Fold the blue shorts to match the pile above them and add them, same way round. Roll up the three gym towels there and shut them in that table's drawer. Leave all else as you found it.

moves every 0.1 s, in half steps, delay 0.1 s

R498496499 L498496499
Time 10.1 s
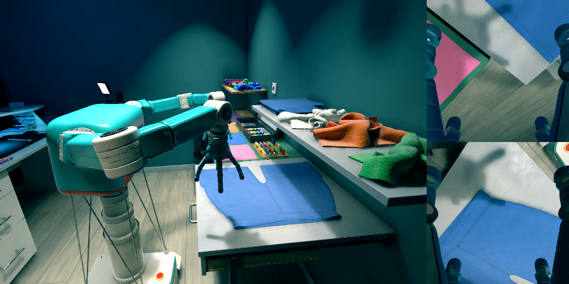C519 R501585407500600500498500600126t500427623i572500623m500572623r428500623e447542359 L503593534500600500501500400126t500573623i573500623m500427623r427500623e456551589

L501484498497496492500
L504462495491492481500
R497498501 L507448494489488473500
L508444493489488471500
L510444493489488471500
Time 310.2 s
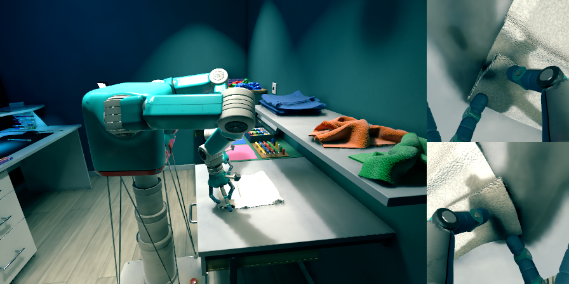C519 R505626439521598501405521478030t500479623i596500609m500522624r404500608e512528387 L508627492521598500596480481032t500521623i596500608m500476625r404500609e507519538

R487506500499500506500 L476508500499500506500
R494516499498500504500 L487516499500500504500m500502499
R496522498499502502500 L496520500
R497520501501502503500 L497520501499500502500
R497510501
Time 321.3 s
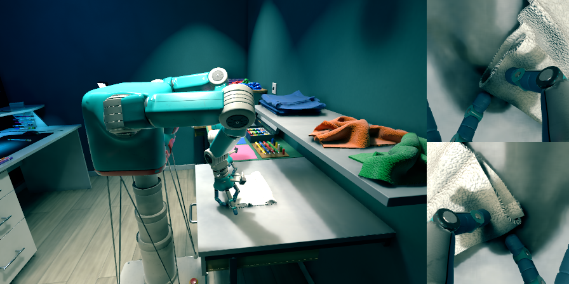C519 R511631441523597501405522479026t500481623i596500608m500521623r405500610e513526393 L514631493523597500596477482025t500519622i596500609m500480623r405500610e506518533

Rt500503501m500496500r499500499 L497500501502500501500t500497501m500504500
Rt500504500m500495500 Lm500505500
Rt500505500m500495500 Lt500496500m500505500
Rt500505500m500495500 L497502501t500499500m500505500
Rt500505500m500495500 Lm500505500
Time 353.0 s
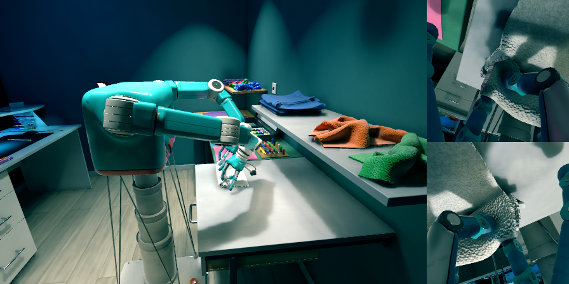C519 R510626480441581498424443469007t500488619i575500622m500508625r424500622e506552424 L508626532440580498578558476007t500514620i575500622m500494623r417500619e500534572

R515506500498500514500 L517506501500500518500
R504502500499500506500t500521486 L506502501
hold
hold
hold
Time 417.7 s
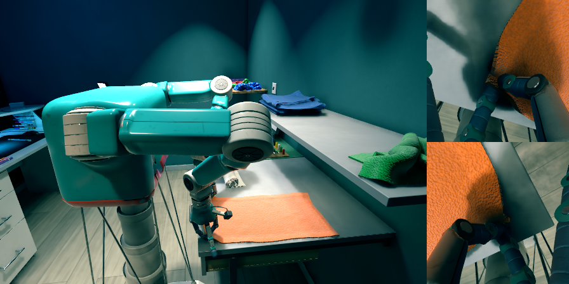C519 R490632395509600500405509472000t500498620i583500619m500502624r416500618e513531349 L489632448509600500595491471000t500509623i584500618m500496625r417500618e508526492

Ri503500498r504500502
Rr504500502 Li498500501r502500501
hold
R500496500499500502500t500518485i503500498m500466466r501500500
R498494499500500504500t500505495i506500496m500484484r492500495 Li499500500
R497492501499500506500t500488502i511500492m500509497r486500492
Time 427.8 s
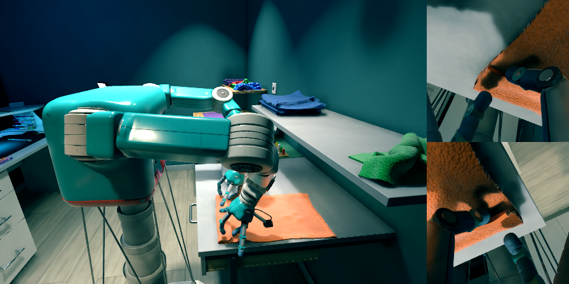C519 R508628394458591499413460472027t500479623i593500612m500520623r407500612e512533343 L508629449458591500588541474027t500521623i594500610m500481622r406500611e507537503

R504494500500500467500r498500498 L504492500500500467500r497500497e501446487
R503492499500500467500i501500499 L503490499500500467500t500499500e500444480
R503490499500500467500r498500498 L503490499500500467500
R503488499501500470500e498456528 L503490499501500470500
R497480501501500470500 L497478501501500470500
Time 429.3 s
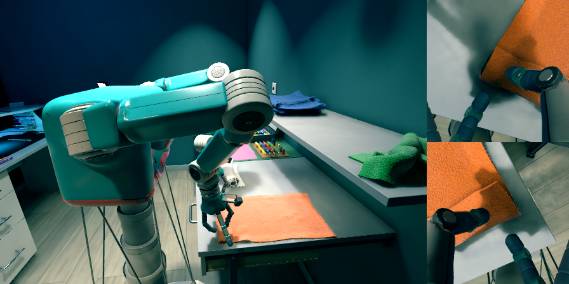C519 R501623395521598500406520471028t500480623i596500609m500521623r406500610e512517353 L500623449520598501594481474028t500520623i596500609m500479623r407500612e505513489

Rt500499500m500501500 Lt500501500m500499500
R498504499 L498504499
R500514500501500503500 L496512498498502504500t500501500
R500518500502500505500 L496516498499502506500
R500518500501500507500 L496516498500502504500
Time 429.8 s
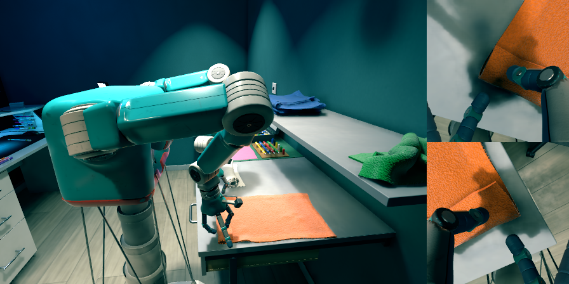C519 R501625395520598500406519471029t500479623i596500609m500521623r406500610e512518353 L500625449519598500595482473029t500521624i596500609m500479623r407500612e506514489

R501518498499502506500 L498516499500502504500
R503518499500500504500 L500516500500502504500
R504518502500500504500 L504518500500500504500
R503518499500500504500 L504518500500500504500
R503512499 L502512501
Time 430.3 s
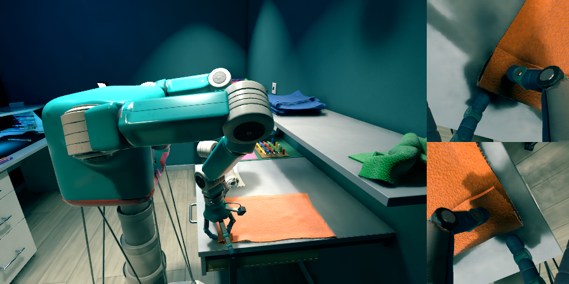C519 R501630395514599500405514472029t500479623i596500609m500521623r406500610e513522353 L500630448514599500595486472030t500521624i596500609m500479623r407500612e507518489

hold
Rt500499500 Lt500501500
hold
Rt500501500m500499500r498500498 Lt500498500m500502500
Rt500504500m500495500 Lt500495500m500505500
hold
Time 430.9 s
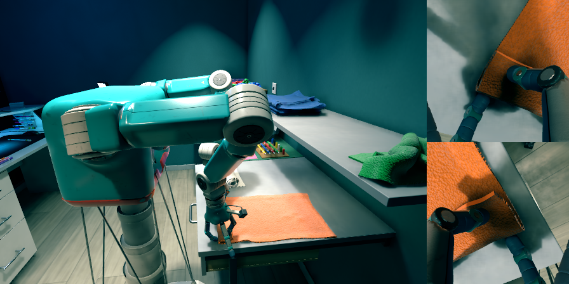C519 R502632394513599500405513472028t500480623i596500609m500521623r406500610e513523353 L500632448513599500595487472028t500521623i596500609m500479623r407500612e507520489

R497500501t500504500m500495500 Lt500495500m500505500
R497502501t500504500m500495500 Lt500495500m500505500
Rt500505500m500495500 L498500499t500494500m500505500
Rt500501500m500495500 Lt500494500m500506500
R496502498t500499500m500494500 L497502501t500495499m500506499
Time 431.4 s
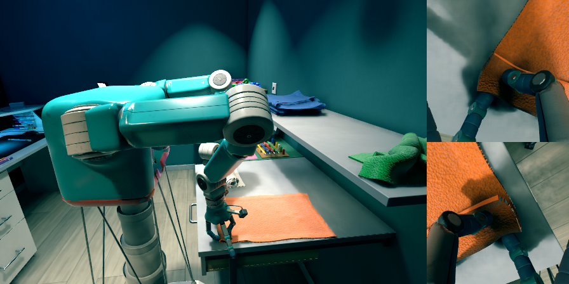C519 R502632395514599500405513472017t500484623i596500609m500515624r406500611e513523353 L501632448514599500595487472016t500515624i596500609m500486624r407500612e507520489

Rm500494500 L497502501t500499499m500507499
Rm500493499 Lm500507499
R498500499m500493499 Lm500507499
Rm500493499 Lm500507499
R498502499m500492501 Lm500509501
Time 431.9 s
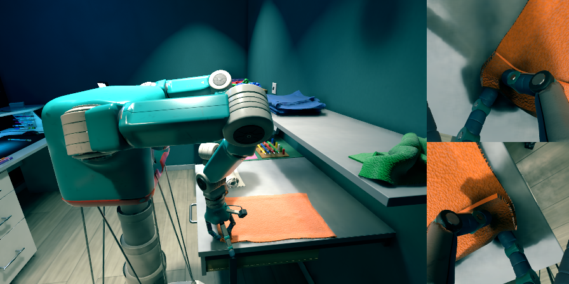C519 R502632395514599500405513472013t500482623i596500609m500509624r406500611e513523353 L500632448514599500595487472010t500515624i596500609m500491624r407500612e507520489

Rm500491501 Lm500509500
Rt500503499m500490498 Lt500495498m500510497
Rt500516492i497500502m500479483r499500499 Lt500483491i497500503m500523481r498500498
R501502498t500526484i495500504m500467467r502500501 L502502501t500473482i495500504m500534465r501500501
Rt500530479i495500504m500464458r504500503 Lt500471478i495500504m500537457r503500503
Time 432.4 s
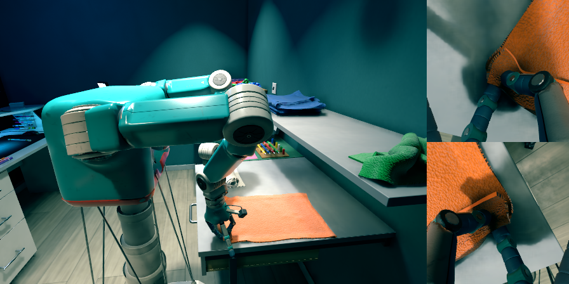C519 R502632395514599500405513472004t500483623i594500610m500501624r407500611e513523353 L500632448513599500595487472002t500512623i595500609m500497625r408500612e507520489

Ri495500504m500464460r505500504 Lt500473480i495500504m500537459r504500503
Rt500527481i495500504m500464461r503500502 Li495500504r505500503
R498502499i494500504r502500501 L499502502i495500504r504500503
Ri494500504 Li494500504r505500503
Ri494500504r504500502 Li494500504r505500503
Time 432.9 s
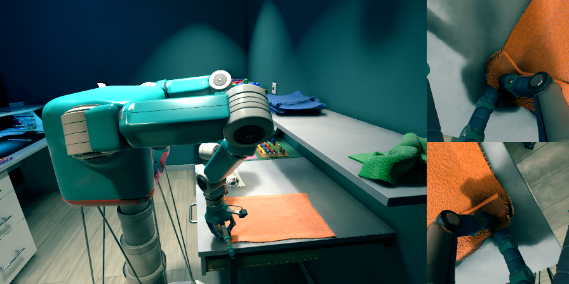C519 R502632395514599500405513472003t500485622i587500616m500501623r414500617e513523353 L501632448513599500595487472000t500510622i587500616m500496624r414500616e507520489

Ri494500503r505500503 Lr503500502
Ri494500503r506500503 Li496500502r503500502
Ri494500503r505500503 L499502502
R498502499i495500502r504500502 Li498500501r501500500
Rr503500501 Li497500502
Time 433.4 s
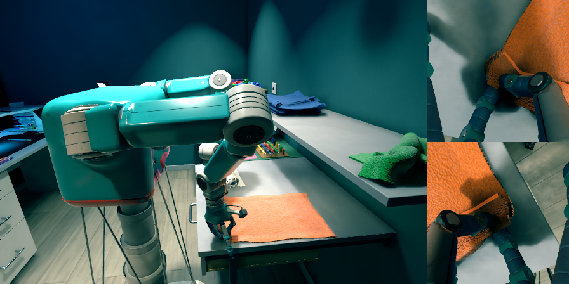C519 R502632395514599500405513472003t500485622i578500621m500501623r421500620e513523353 L501632448514599500595487472000t500510622i581500620m500496624r419500620e507520489

Ri498500501 Li497500502r501500500
Rr502500501 Li498500501r503500501
Li500500499r504500502
Li501500499r504500502
Li499500500
Li497500501
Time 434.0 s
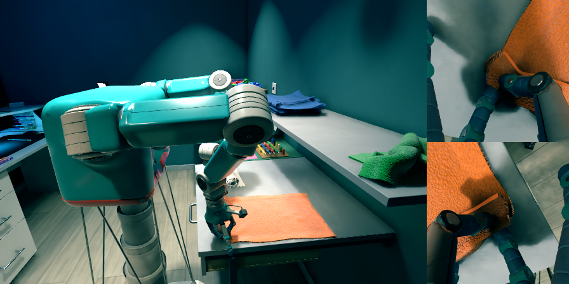C519 R502632395514599500405513472003t500485622i575500622m500501623r424500622e513523353 L501632448514599500595487472000t500510622i578500621m500496624r423500621e507520489

hold
hold
R499498497499500506500 L501498503500498504500
R502492496499500513500 L503494504501496512500
R504488495500498515500 L507488503502496514500
R504484495500498515500e497484488 L507486503500496515500
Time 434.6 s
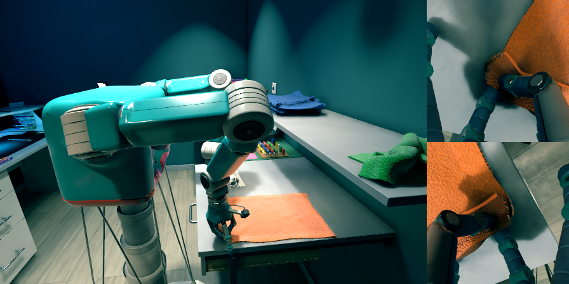C519 R502631394508600500405508471003t500485622i575500622m500501623r424500622e513521353 L501631449508600500596492473000t500510621i575500622m500496624r424500622e507519489

R508486497498500519500e498496481 L510486502500496520500
R513488500499500526500e498500481 L515488500500498524500
R518490500500500529500 L518490500500500529500
R518490500499500530500 L515490500499500530500t500475481
R515492500499500530500 L515492500499500530500
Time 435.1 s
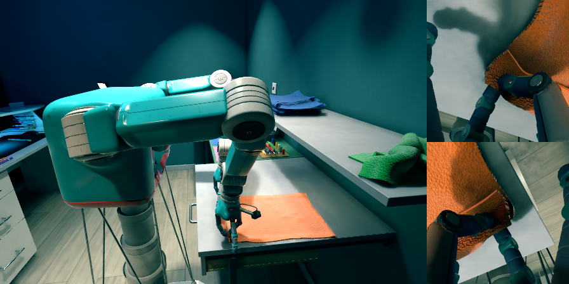C519 R506628394486599499405486471003t500485621i575500622m500501624r424500622e512520349 L504628449486599500596514475000t500509621i575500622m500496624r424500622e507520495

R513496500499500530500t500526482 L515498500499500530500
R515498500499498530500 L517500501499500530500
R516498499500498529500 L517498501500502529500
R516498499500500529500e501536507 L515500500499502526500
R516500499499500526500e501540512 L516502499499500526500
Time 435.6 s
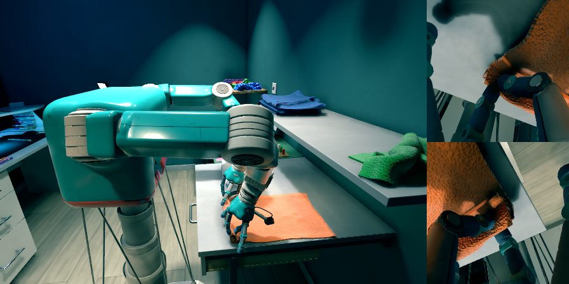C519 R510628394458591499413460471002t500487621i575500622m500502624r424500622e512531344 L508628449458591500588540475000t500509621i575500622m500496624r424500622e508533502

R515502500500500524500m500462460e500544513 L515502500500500524500
R513504500499500526500e500546520 L515502500500500524500
R518504500499500526500t500524483e499544530 L520502500500500524500
R520506500499500526500e496554533 L522508501499500526500
R515504500499500517500e494544522 L515504500500500518500
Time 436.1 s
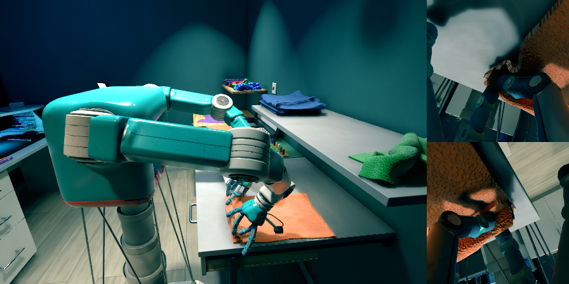C519 R514629394437578499426439471002t500487621i575500622m500503624r424500622e512542349 L513629449437578499575560474000t500508620i575500622m500495624r424500622e506546496

R505500498499500506500 L504500500501500507500
hold
R498498499
hold
hold
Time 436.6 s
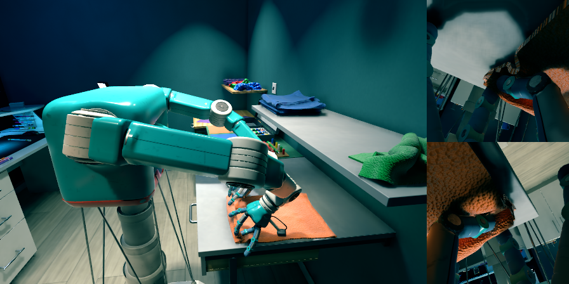C519 R515629394433574499429435471002t500487620i575500622m500503624r424500622e511547351 L514629449433574499572565474000t500508620i575500622m500495624r424500622e505551492

R498490499 L497492501
R498484499 L496484503
R496482498 L497482501
R496484498 L496482500
R496484498 L496482500
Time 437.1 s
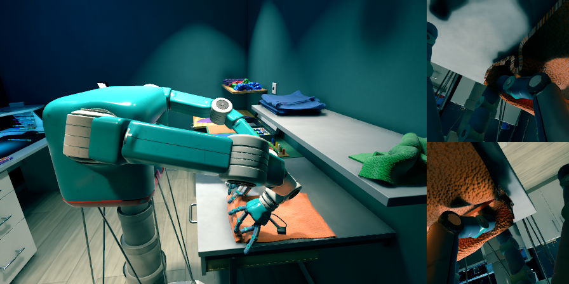C519 R515627394433574499429436471002t500487620i575500622m500503624r424500622e512546350 L514627449433574499572565474000t500508620i575500622m500495624r424500622e506549493

R496484500 L497484501499498497500
R497488501 L497490501
L497494501500500500500
hold
hold
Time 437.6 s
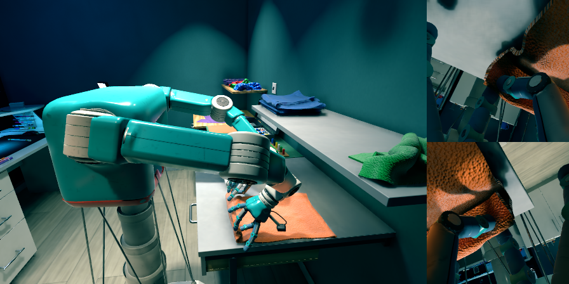C519 R515624394433574499429435471002t500487620i575500622m500503624r424500622e512544349 L514624449433575498572564475000t500508620i575500622m500495624r424500622e506546495

R512500499500498500500 L511500501
R522502499 L522504501
R522508499 L522508499
R519510498 L520510500500502500500
R514512498 L513512500
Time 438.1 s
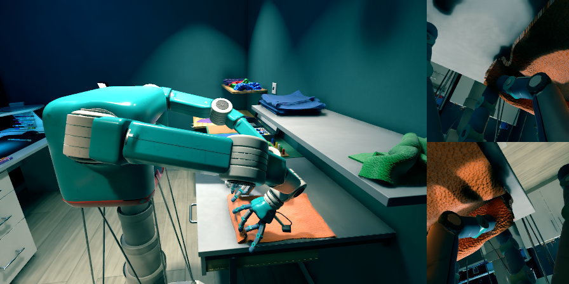C519 R519626394433574498430435470002t500487620i575500622m500503624r424500622e512546352 L518626449433574498572564474000t500508620i575500622m500495624r424500622e506549491

R511512501 L509512500
R504506500 L505508503
L502500501
hold
hold
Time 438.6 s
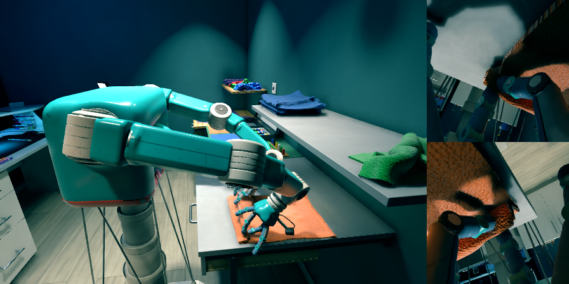C519 R521628394433574498430435470002t500487620i575500622m500503624r424500622e511550355 L520628449433574499572564474000t500508620i575500622m500495624r424500622e504553487

R500498500499500488500t500523484m500462460e502478490 L500498500501500489500t500477483m500538460
R502498501499500478500t500517490i505500497m500472474r495500497 L503496499501498478500t500485489i505500498m500529473r495500497
R502496501501500474500t500502498i514500492m500497492r486500492 L503494499501498474500t500501499i511500494m500504492r488500493
R502496501502502472500t500491502i515500491m500517498r486500491 L501496498501500474500t500513502i515500491m500485498r485500491
R504496500501502470500t500489503i515500490m500519499r489500493e504458478 L503496499500500471500t500516503m500482499r486500491
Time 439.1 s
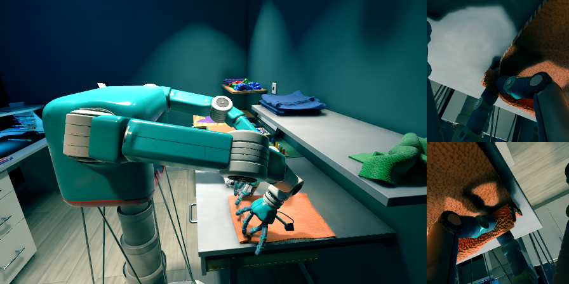C519 R522628394445584498420447470006t500487620i584500617m500506623r416500618e512544351 L521628448445584499581553475002t500509620i582500618m500493623r417500618e506547492

R503496499502500468500t500489503i510500493m500520500r490500492 L503494499500500467500t500515503i509500493m500482501r490500493
R502494501501500465500t500496501m500510501 L502494501501500465500t500506501i507500495m500491501r494500495
R502494501501500465500m500503501 L503494499500500467500t500500501m500497501e503446508
R503492499502500468500t500501500m500499501 L503492499502500468500t500498500i503500498m500500501
R503492499501500470500t500501500e499454502 L502490501502500468500i501500499r498500498
